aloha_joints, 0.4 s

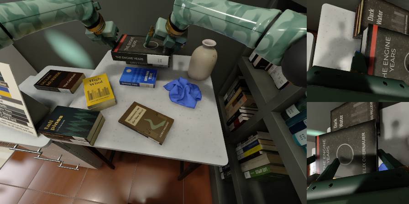R joints 114 3 -93 54 108 -66 65, 732 58 919, 45 39 -81, 19 -92 -34, 110. L joints 116 40 -98 70 111 -71 49, 741 264 897, 46 -18 -87, -8 -98 16, 0. Torso joints 165. Base. Head 9 52. Camera 220 12 1190, 62 9 -78, 15 -99 0
[2.020, 0.693, -1.711, 1.223, 1.945, -1.240, 0.848, 0.00, 1.987, 0.050, -1.629, 0.942, 1.881, -1.146, 1.137, 1.00, 0.165, 0.000, 0.000, 0.000, 0.150, 0.900]

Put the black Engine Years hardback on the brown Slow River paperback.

[1.998, 0.655, -1.696, 1.170, 1.970, -1.229, 0.810, 0.00, 1.958, 0.020, -1.599, 0.882, 1.902, -1.120, 1.065, 1.00, 0.166, -0.049, -0.003, 0.004, 0.149, 0.900]
